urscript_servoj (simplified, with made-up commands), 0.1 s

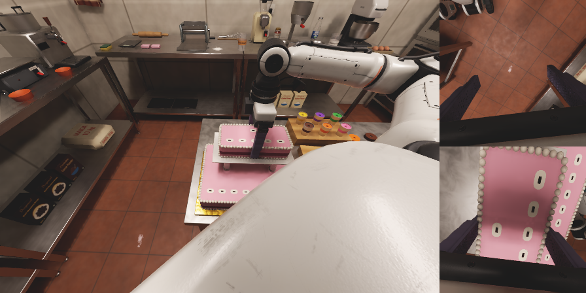R joints 94 84 -88 127 94 -95 -6, 334 -359 188, 0 0 -100, -75 66 0, 104. L joints 120 73 -92 113 109 -112 43, 359 360 327, 0 1 -100, 0 100 1, 128. Torso joints 391. Base. Head -39 48. Camera 131 -50 558, 52 -42 -75, -63 -78 0
right: servoj([1.6439, 1.4689, -1.5337, 2.2144, 1.6422, -1.6553, -0.1058])
right: rq_move(48)
left: servoj([2.1026, 1.2808, -1.6064, 1.9677, 1.9017, -1.9481, 0.7460])
left: rq_move(0)
set_torso([0.391])
set_base([0.000, 0.000, 0.0000])
set_head([-0.6822, 0.8418])

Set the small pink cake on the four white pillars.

right: servoj([1.6394, 1.4694, -1.5363, 2.2147, 1.6371, -1.6498, -0.1063])
right: rq_move(40)
set_base([0.000, 0.000, -0.0002])
